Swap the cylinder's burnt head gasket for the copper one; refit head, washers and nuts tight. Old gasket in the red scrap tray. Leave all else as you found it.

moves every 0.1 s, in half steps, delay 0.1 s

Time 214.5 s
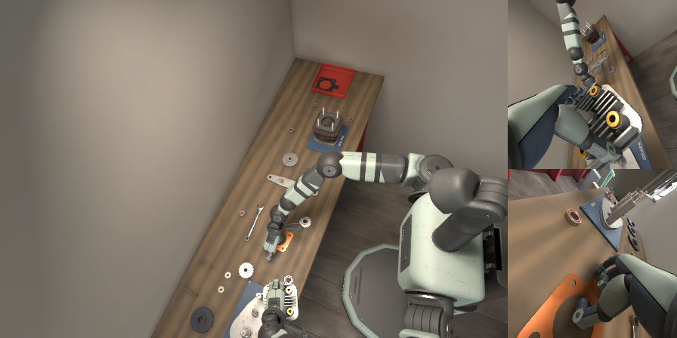C561 R457849336500600500447500415030t513510591i513569591m505537562r491533555e518755378 L470787277500600500502500400081t513512602i518403599m504403600r490403598e522713213

Rt500503500i500497501
Rt501505500i501495501
hold
Rt501505500i501495500
Ri500495500
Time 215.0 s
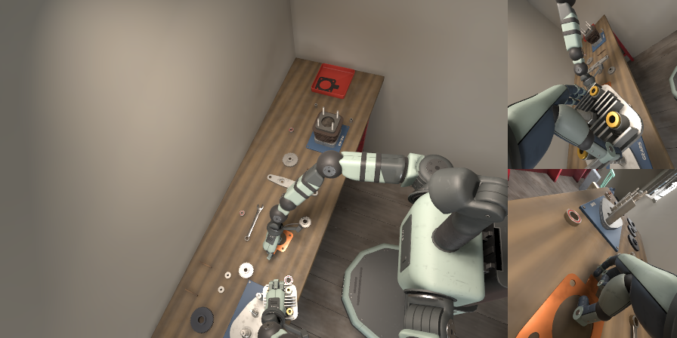C561 R457849336500600500447500415025t513514591i513566592m505537562r491533555e518755378 L470787277500600500502500400081t512512602i518403599m504403600r490402598e522713213

Ri500495500
Rt500500499i500497499
R504500502t500502499i501496499m500500499r500500499 Lt500475503
Rt500504499i501496499m500500498r500501498
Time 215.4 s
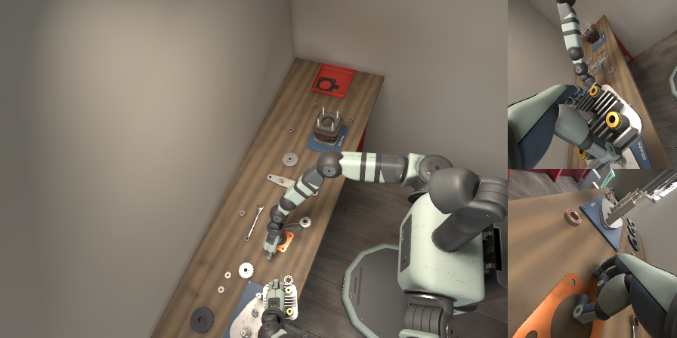C561 R457849336500600500447500415022t513515591i514562591m505537562r491533555e518755378 L470787277500600500502500400081t512512602i518403599m504403600r490402598e522713213

hold
Ri500495499m500500498
Rt500505499m500500498r500500499
Ri501494499r500500498
Rt500506498i501493498m500500498
hold
Rt500508498i501492498r500500499
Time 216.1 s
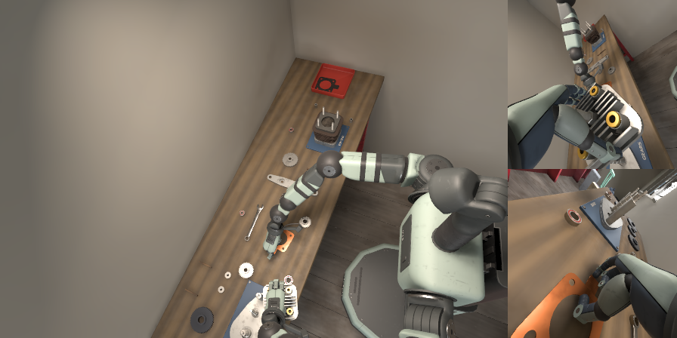C561 R457849336500600500447500415022t513515591i514562591m505537557r491534551e518755378 L470787277500600500502500400081t513512602i518403599m504403600r490402598e522713213

hold
R504498502t501509497i502491497m500500499r500500499
R504494502
R502486502t501510497i502489496m500500499r500501499
R502480502t500512497i501488496m500500499r500501499
R504474500
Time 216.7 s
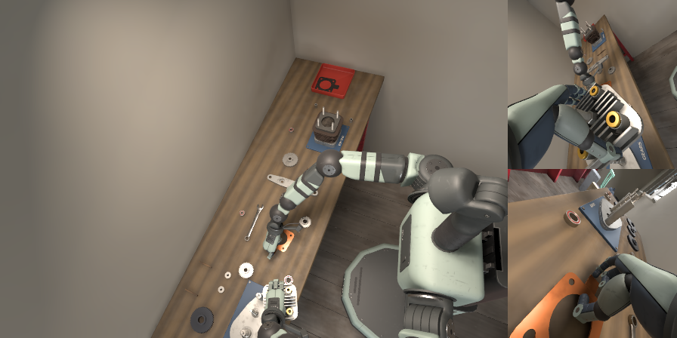C561 R457848336500600500447500415022t514515591i514562591m505537556r491535550e518754379 L470787277500600500502500400081t513512602i518403599m504403600r490402598e522713213

R504470502t501513496i502487496m500501499r500500499
R502460504500502500500t501514495i503486495m500501499r500500499
R502446504500506500500
R504436506500514500500t501516494i502485494m500500499r500500499
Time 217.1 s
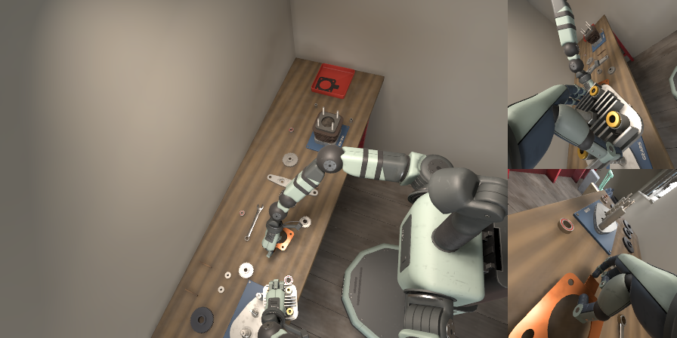C561 R457841336500600500446500416022t514515591i515562592m505538555r491535549e519748380 L470787277500600500502500400081t513512602i518403599m504403600r490402598e522713213

R504432510502522500500
R505436512502530500500
R503438512500534500500t500518494i502483493m500500498r500501499
R503440512500534500500
